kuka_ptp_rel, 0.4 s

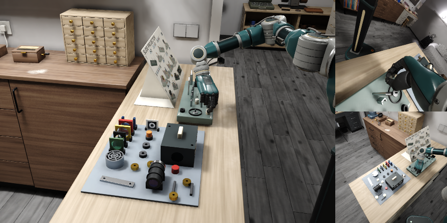R joints 93 128 -113 96 121 -83 -115, 129 -516 68, 1 0 -100, 25 97 0, 3, tips 18 38 124, 23 51 124, 4 61 126, -10 43 56, -22 41 51. Torso joints 773. Base. Camera 969 303 695, -53 -69 -49, -80 60 2

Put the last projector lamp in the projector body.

PTP_REL {A1 0.17, A2 -0.12, A3 -0.57, A4 -0.22, A5 -0.05, A6 0.32, A7 -0.28}
GRIP(3.2)
SET_thumb({thumb_x 0.8, thumb_y -25.1, thumb_z 10.5})
SET_index({index_x 2.8, index_y 9.0, index_z 3.4})
SET_middle({middle_x 0.7, middle_y 20.0, middle_z 9.9})
